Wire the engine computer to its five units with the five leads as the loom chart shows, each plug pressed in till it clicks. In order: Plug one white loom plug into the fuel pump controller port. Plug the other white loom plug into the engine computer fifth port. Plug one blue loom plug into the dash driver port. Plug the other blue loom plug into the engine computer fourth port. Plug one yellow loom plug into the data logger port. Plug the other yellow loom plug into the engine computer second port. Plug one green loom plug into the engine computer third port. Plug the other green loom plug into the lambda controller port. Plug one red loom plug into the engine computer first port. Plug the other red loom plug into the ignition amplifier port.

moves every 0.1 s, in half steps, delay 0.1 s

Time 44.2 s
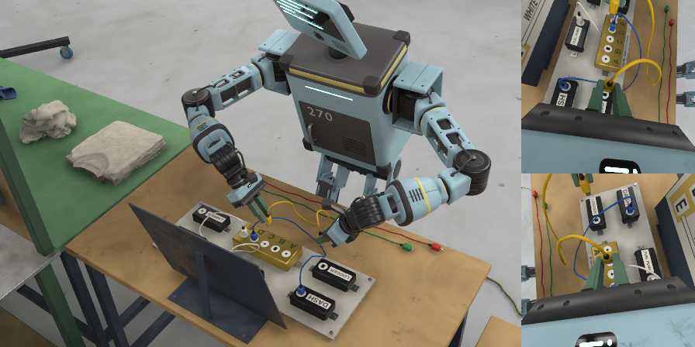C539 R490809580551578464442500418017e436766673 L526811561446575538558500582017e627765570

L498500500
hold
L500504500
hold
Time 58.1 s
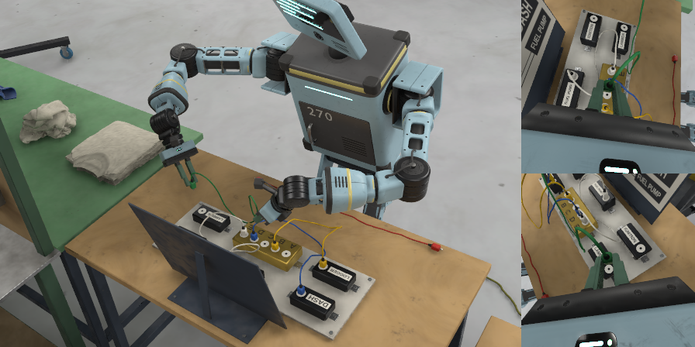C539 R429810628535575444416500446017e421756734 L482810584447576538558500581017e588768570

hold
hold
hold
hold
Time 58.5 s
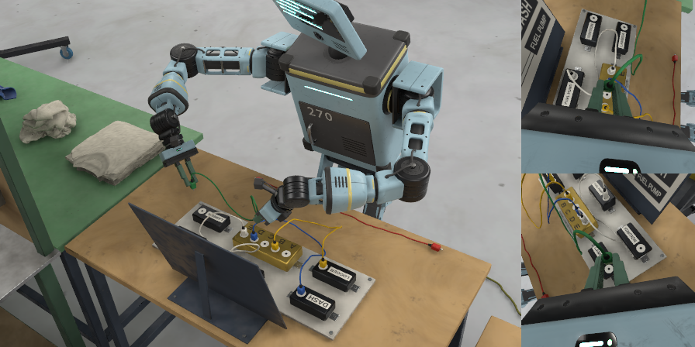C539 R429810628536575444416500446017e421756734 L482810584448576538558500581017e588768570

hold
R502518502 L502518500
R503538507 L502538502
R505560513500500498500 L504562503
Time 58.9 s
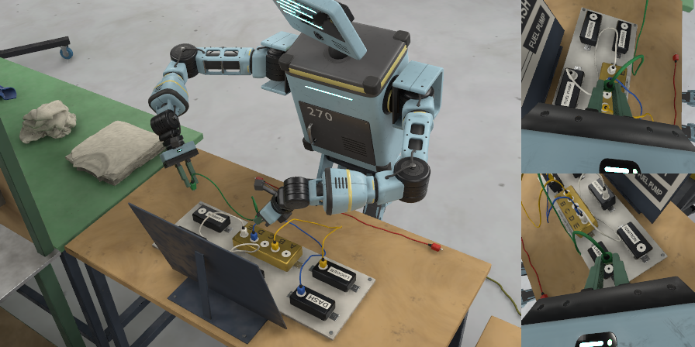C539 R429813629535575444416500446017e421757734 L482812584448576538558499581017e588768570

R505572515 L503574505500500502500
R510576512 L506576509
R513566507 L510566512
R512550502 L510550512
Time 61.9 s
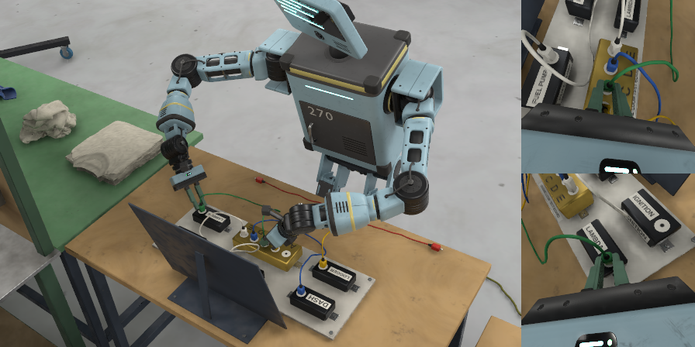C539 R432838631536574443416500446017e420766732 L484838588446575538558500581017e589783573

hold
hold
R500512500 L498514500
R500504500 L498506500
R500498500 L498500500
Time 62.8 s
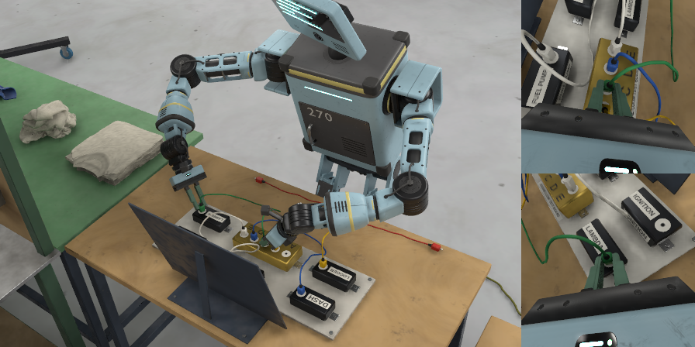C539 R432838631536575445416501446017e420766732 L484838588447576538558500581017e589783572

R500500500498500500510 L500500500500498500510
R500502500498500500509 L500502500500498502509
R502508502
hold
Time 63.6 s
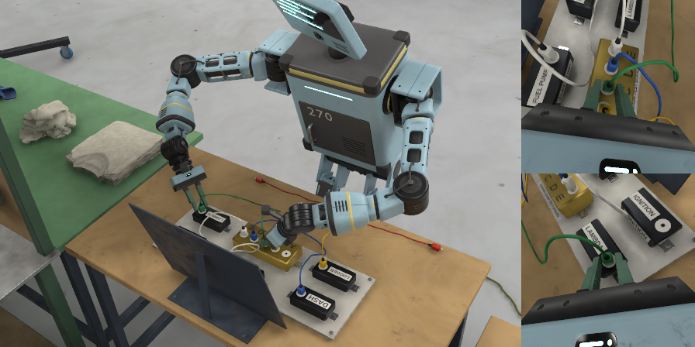C539 R432839631536575444416500446026e420766732 L484838588447576537558501582026e590783572

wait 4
L498502502
hold
L500502500
hold
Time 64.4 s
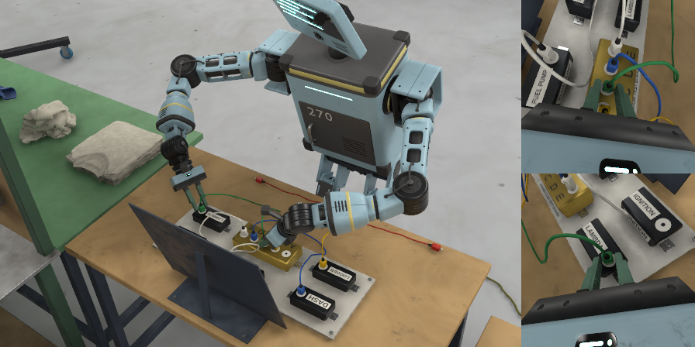C539 R432839631536575444416500446026e420766732 L484838588447576537558500582026e589783573

L500502500
R500498502 L500500500
R494484507 L507484495
R491464516 L518462489500500498500
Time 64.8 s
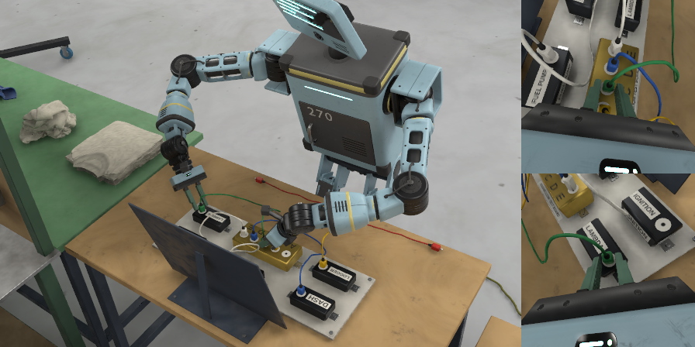C539 R432838632536575444416500446026e420766732 L484838588447576537558500582026e590783573

R493438523505498505500 L531438488495500493500
R500422529512496511500 L543422488491500486500e526432481
R513420527519494518500e503454517 L557420493486500477500e526418483
R525432526524494523500e502454502 L568430497484500470500
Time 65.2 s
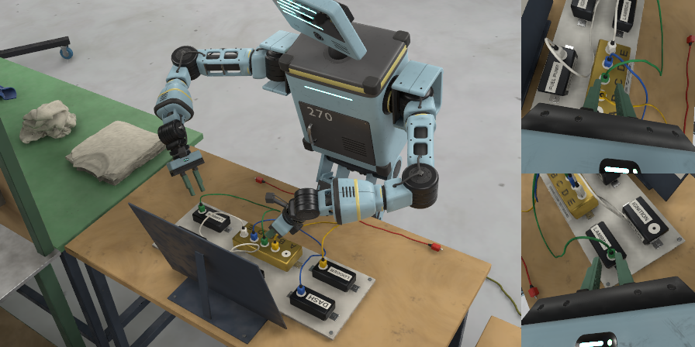C539 R431825637533580449417499445026e421761738 L492824585452581533557500582026e594774569

R533448527525494526500 L582448498482500468500
R539468530527492526500 L593470496480498467503
R542488533528492524500 L605496497481498465500
R546498534527492526503 L611508496481500465500
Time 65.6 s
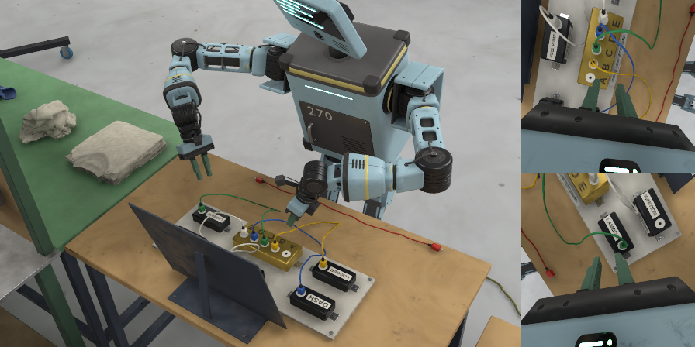C539 R439815643519592467420494440026e421753738 L510814584471594520556499583029e601759568

R548508536527492526500 L615518495481500465500
R550512537525492526500 L616520493481498465500
R550516537525494526500e499474447 L615520495481498465500e546480503
R551516539527494526500e501470433 L617518495481498465500e544482505
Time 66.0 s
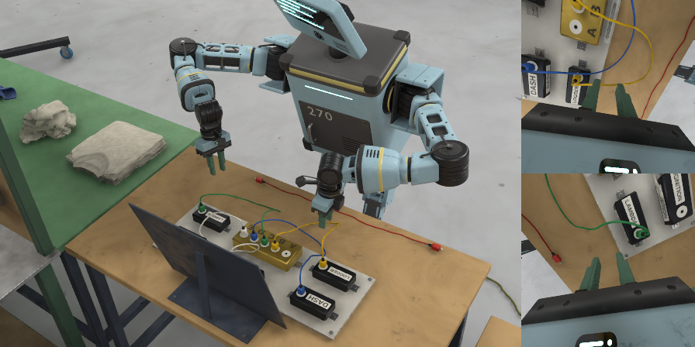C539 R449817651502599486425492434029e421749731 L534818583495600505555498584029e612754568

R550514537527492526500 L617518495481498465500e546488505
R550514537526492524503 L618518493480500467503e541494508
R551514539528492524500 L617518495481500465500e541496508
R552514537527492526500 L615516495481498465500
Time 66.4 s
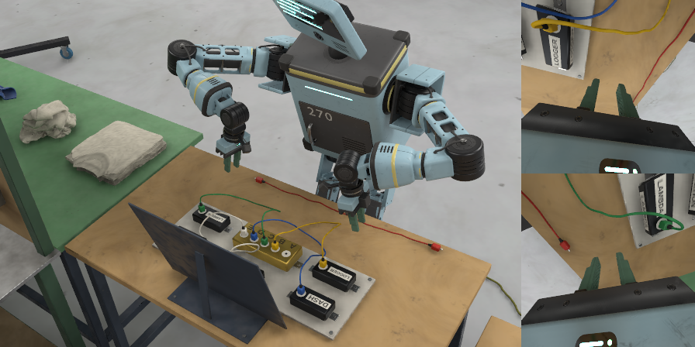C539 R460820659483598505430492429032e422743715 L559821581518598490554499584032e621751569

R550514537525492526500 L615516495481498465500
R550516537526494524500 L615520497481498465500
R548520536528494524500 L612526502480498467500
R546528534527492526500 L609534508480498467500
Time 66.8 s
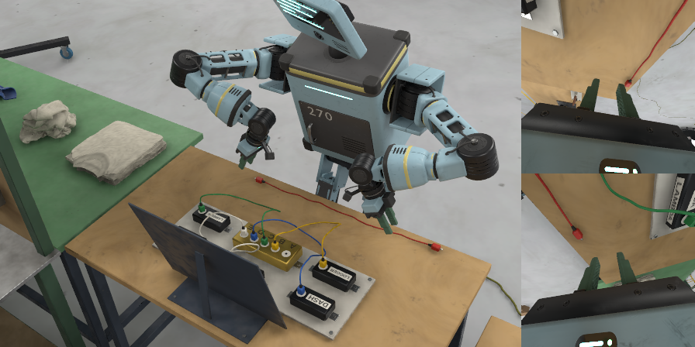C539 R470823667464591522436493424032e428741692 L583825580541588477552499586032e630753571

R542538533525492526500 L601544514482498468500e516528503
R539548530525494526500 L594552519484500470500e504532501
R531556527524494523500e571562410 L579556522485500474500
R524560521521494519500 L565552521488498479500
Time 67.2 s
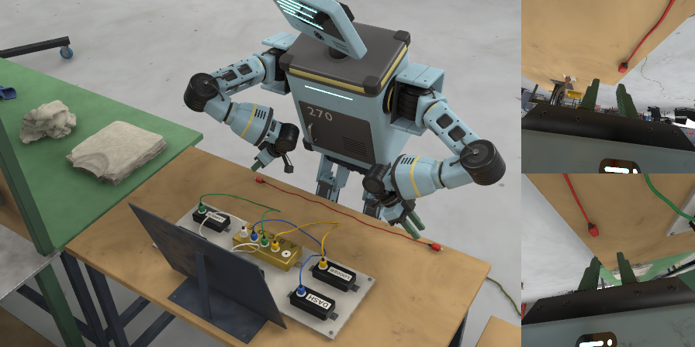C539 R479832673447576536441497419032e441750668 L604835583559573466551499586032e635759572

R517548516516496513500 L545540517491498486500
R512534511510498510500 L528528512494500491500
R505518505 L513514507
hold
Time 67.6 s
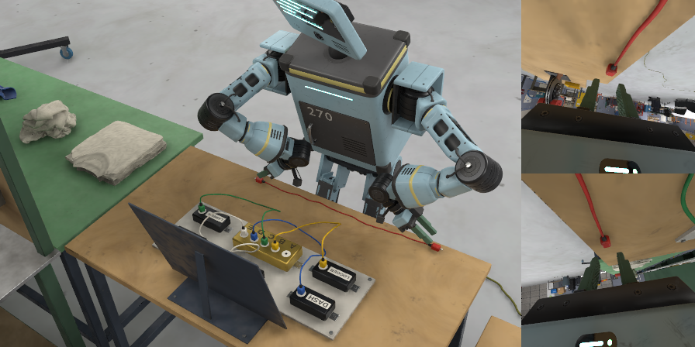C539 R483841676438566542443500418032e452761657 L613843586566565462550500586032e633766572

hold
hold
hold
R493512505502498500494 L505510497500506498495
R486526509502498500491 L511520496498512498492
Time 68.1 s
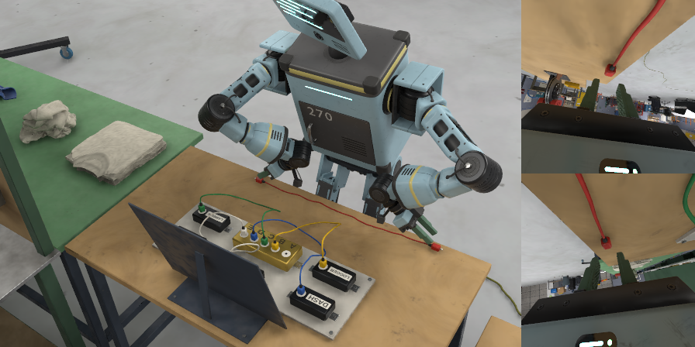C539 R483841676438567542443500418032e452762657 L613843586566565462550500586032e633766572

R483532511 L513526495498512498500
R486530507 L511528494500510500500
R491528506 L507530495
R495522503 L507526495
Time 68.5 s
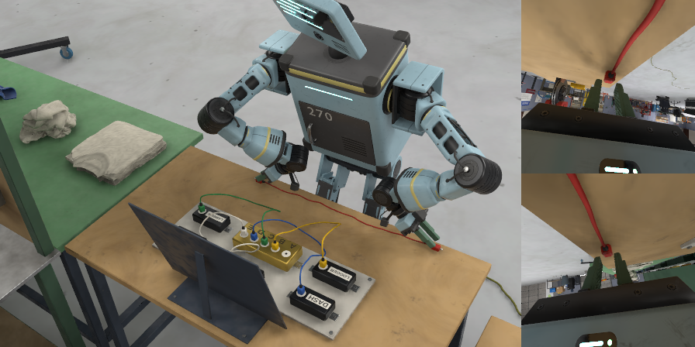C539 R480847678438566542444500417023e451766658 L616848585563564457557499582024e633769572

R498514502 L503514496
L500504500
hold
R500498500500500500477 L500500500498500500476
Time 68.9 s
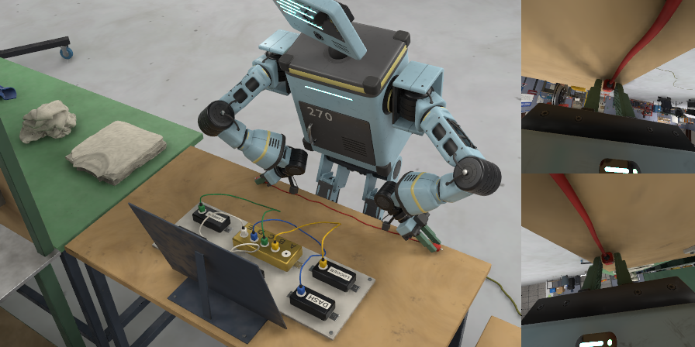C539 R479851679438566542444500417023e451768658 L617851585563564456557500582024e633770572

hold
R500500500 L500500500500500500500
hold
hold
hold
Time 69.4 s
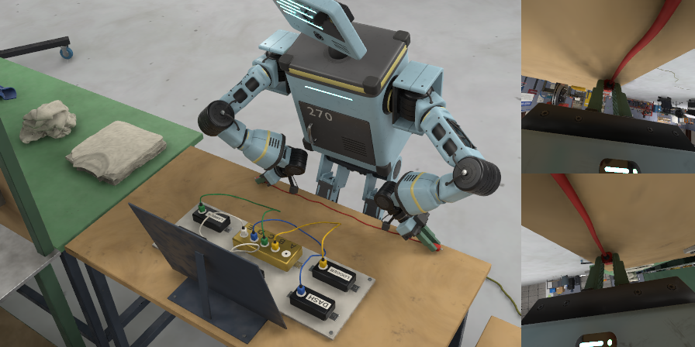C539 R479850679438566542444500417017e451768658 L617851585563564456557500582017e633770572

R499482496498500498500 L489484494502500502500
R496462491495502495500 L478466485503498507500
R491438484490502490500 L464444478504498511500
R486422479488504487500 L455430472505498513500
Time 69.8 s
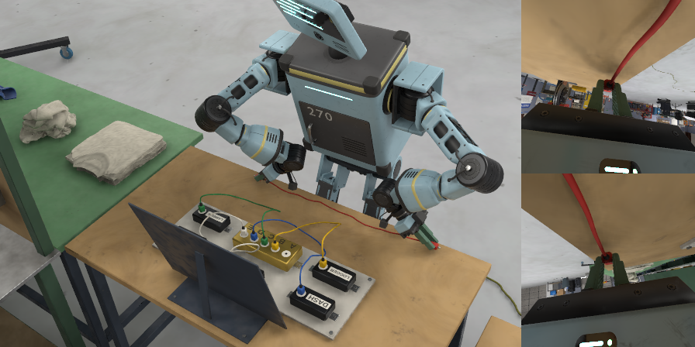C539 R478845678440569541443500418017e449764659 L613846583561567457557501582017e634768572

R476416469483504482500 L443422470509496518500e517444506
R468420459480506478500e442408582 L434426472510494520500
R461432453479506475500 L425430479511494527500
R455444448477506475500 L417438485514494531500
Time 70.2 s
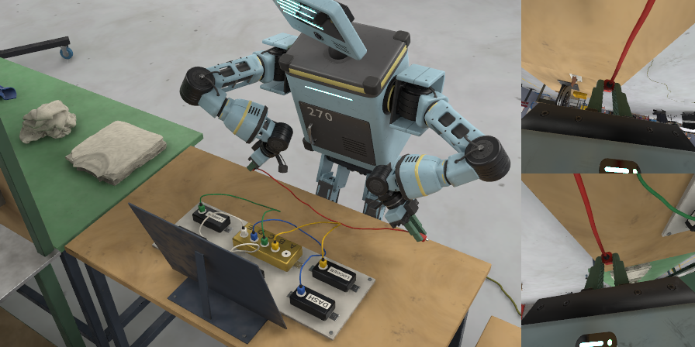C539 R473828670452582532440497420017e438746672 L600830577552577464554503584017e638757573

R450460445475506474500 L414452491516494534500
R448468443475506474500 L413460495514494533500
R447474440475506474500 L414468499514494533500
R447478440475506474500 L418474504515492536500
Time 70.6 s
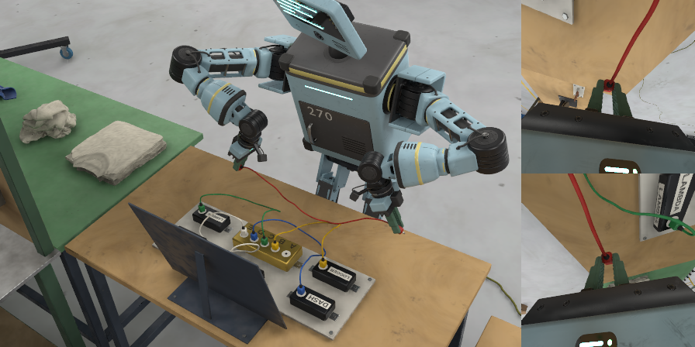C539 R462819658471594518436495424017e427739695 L582820575533591475549506587017e637750574

R445478440475506474500e482506570 L418476504515492536500
R446478442475506474500 L418476504515494536500
R446480442475506474500 L414478503515494536500
R445484440475506474500 L414482503516492534500e483494494
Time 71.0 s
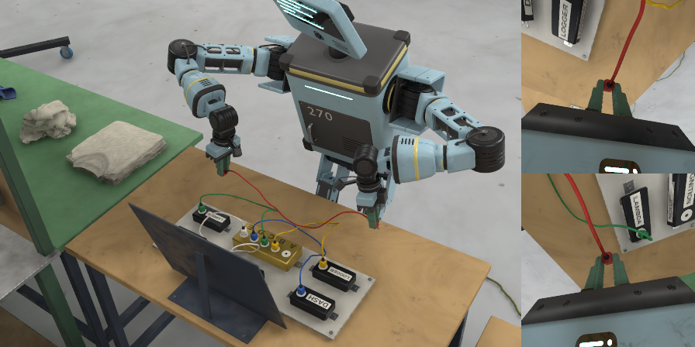C539 R451814646490599501431494428017e423740711 L564815576509599487543508590017e635748573

R443484437475506474500 L410484500516492534500
R443486437475506474500 L409484498513494535500
R443490437475506474500 L407488495513494535500
R442490435475506474500 L403490495515492536500
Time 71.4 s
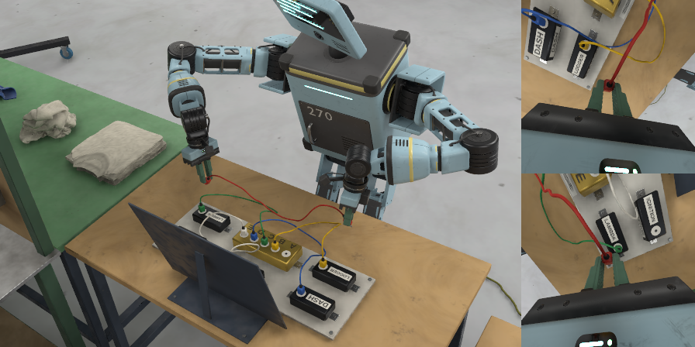C539 R438811632509598483427495432017e421745717 L545811577485599498536507593017e630748572

R442494435475506474500 L400494492515492536500
R442498433475506474500e500524482 L398496489515492536500e464518489
R440500433475506474500 L396498487515494536500e459520490
R442498433474508476500 L396502487513494535500
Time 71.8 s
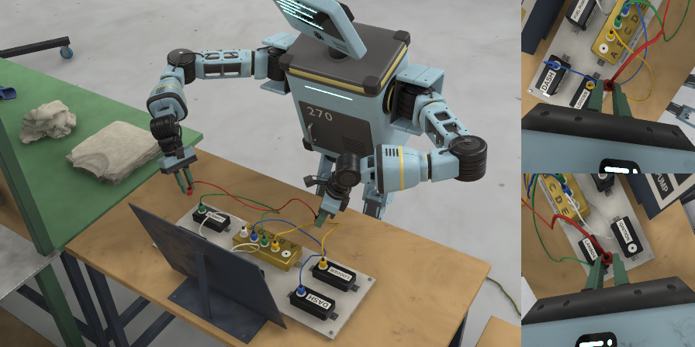C539 R425810618526590464423497436017e420751715 L523810575460591508529504596017e623752569

R447500440476506479500 L401502486512492533500
R454502448480504480500 L413504486510494529500
R465502462485504485500 L435504491510496522500
R479502475490504490500 L458502494507496516500
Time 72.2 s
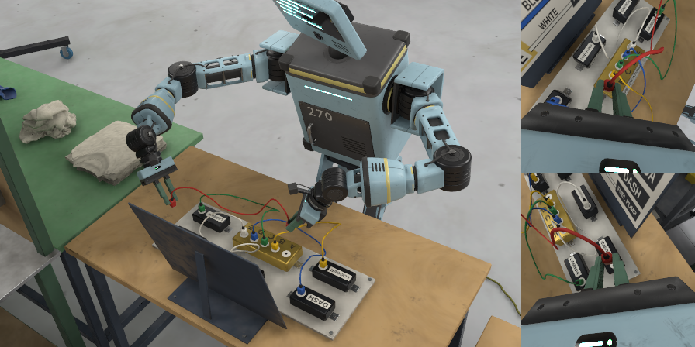C539 R414810606538578450420500439017e421759706 L503810573441579514525501597017e613758568

R490500488 L480502496
hold
hold
hold
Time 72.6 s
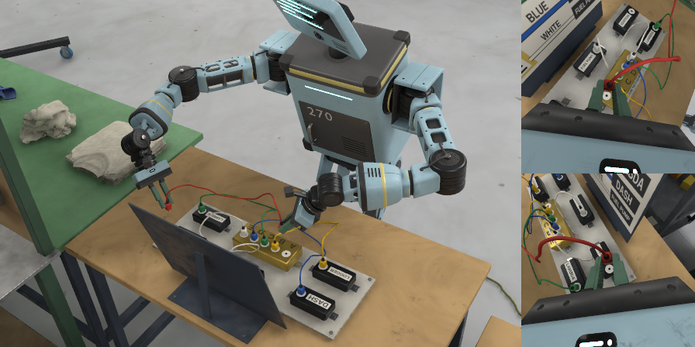C539 R412810604539575447420500440017e422761703 L499810572437576515523500597017e611761567

hold
hold
hold
hold
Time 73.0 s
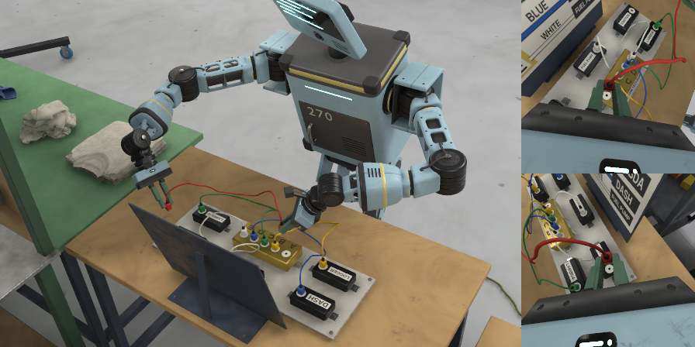C539 R412810604539575447420500440017e422761703 L499810572437576515523500597017e611761567

hold
hold
hold
R502516500 L500516502
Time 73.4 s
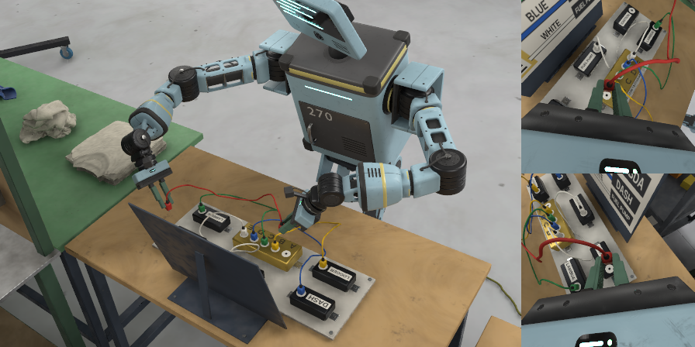C539 R412810604539575447420500440017e422761703 L499810572437576515523500597017e611761567

R504536503 L502536502
R507560506498500498500 L501562504
R509574508 L501574504
R510576510 L504576511e496528501
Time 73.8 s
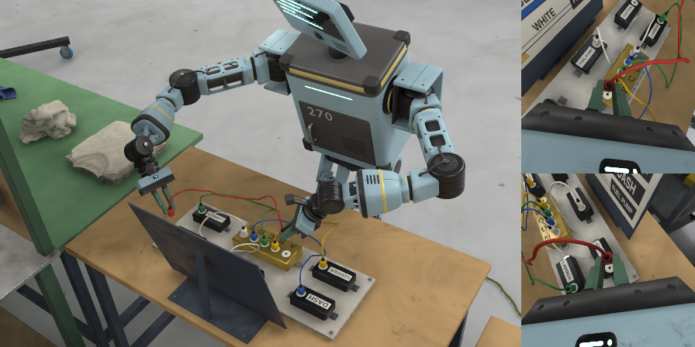C539 R413820605540574446420500440017e422765704 L499819573437576515523500597017e610764568

R508566510 L509564514
R505550507 L509546514
R503534505 L507532507
R502518502 L504520503
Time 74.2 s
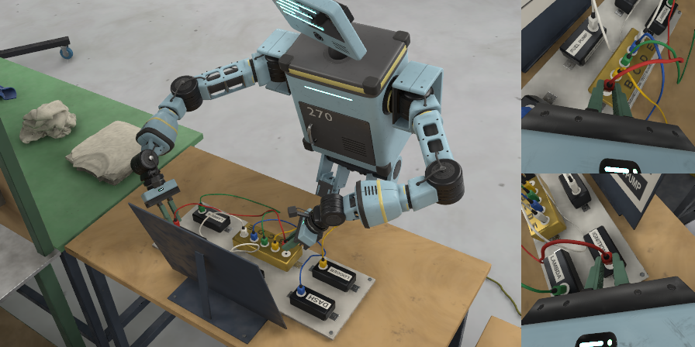C539 R415832607540574446420500440017e423772704 L501832576437576515523500597017e610770568

R502510502 L502510500
R500502500
R500502500 L500502500
hold
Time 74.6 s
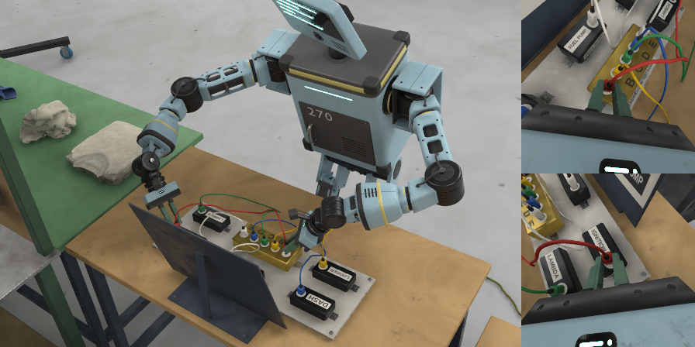C539 R415834607540574446420500440017e423773705 L501834576437576515523500597017e610771568

hold
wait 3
L500498500
hold
L500498500
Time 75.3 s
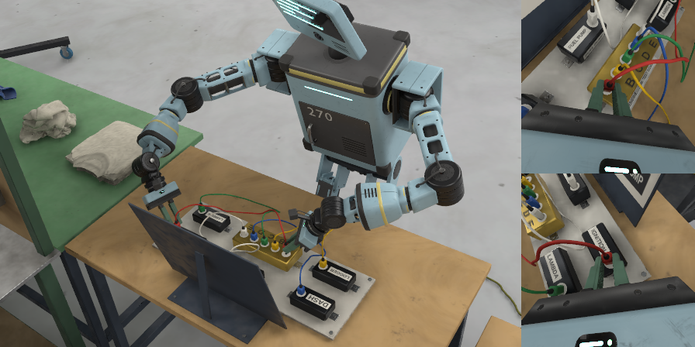C539 R415835607540574446420500440017e423773704 L501834576437576515523500597017e610771568

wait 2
R500502500 L500502502
R500504500 L499504504
R500508500 L497508504
R498510500e501498494 L498510502
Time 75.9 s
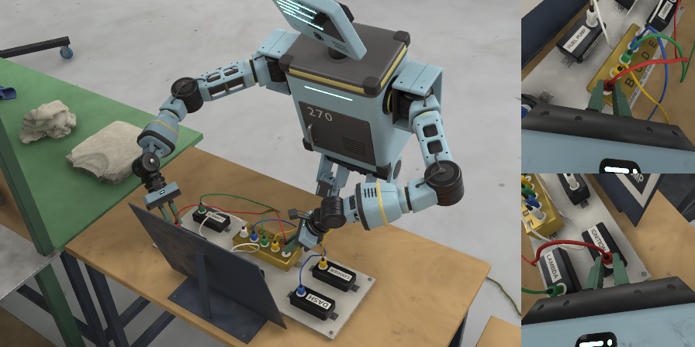C539 R415835607540574446420500440017e423773704 L501834576437576515523500597017e610771568

R498512500 L500512500
R500510498 L500512500
R500512500 L500512502
R500514500 L500514502
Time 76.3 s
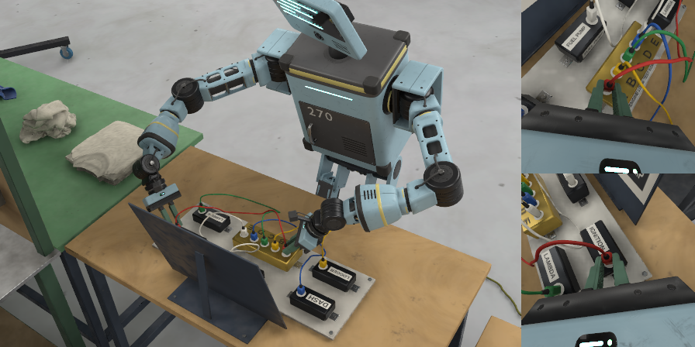C539 R415837607540574446420500440017e423773703 L501836576436576515523500597017e610772568

R500518500 L500518502
R500522498 L500520500
R500524498 L500522500
R500526498 L500526500
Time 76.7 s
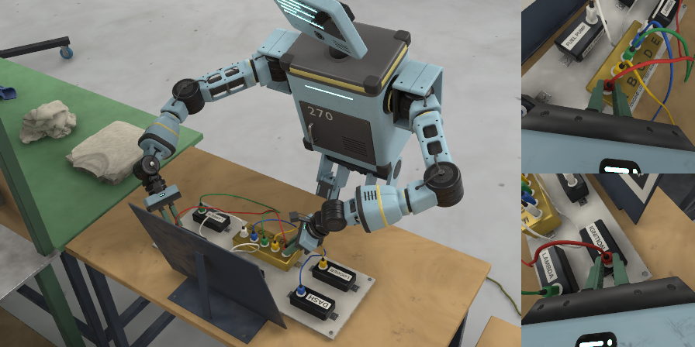C539 R415838607540573445420500440017e424774703 L501837576435575515523501597017e610773569

R500526498 L500528502
hold
hold
R500512498 L500512500
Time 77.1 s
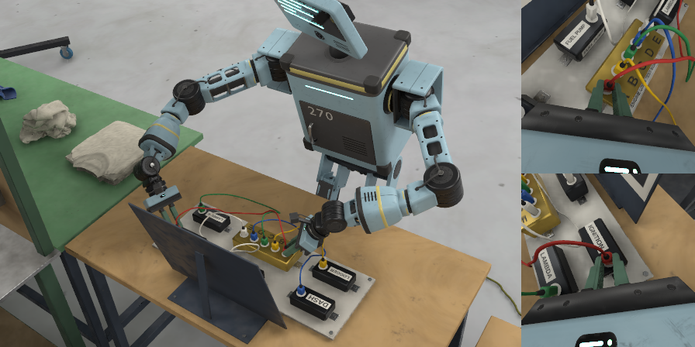C539 R415839607540573445420500441017e424775703 L501838576435575515523501597017e610774569

R500506498 L500506500
R500500500 L500502500
R500498500 L500498500
hold
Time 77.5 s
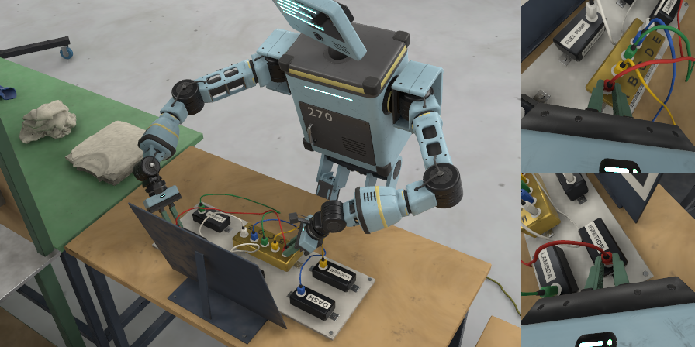C539 R415839607540574446420500440017e423775703 L501838576436576515523500597017e610774569

hold
hold
R500500500498500500510 L500500500500500500510
R500502500498500500509 L500502500500500500509
hold
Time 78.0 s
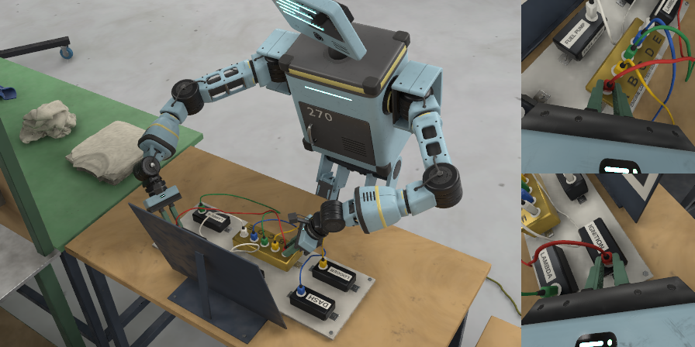C539 R415839607540574446420500440019e423774703 L500838576437576515523500597025e610774569

hold
hold
R500502500
hold
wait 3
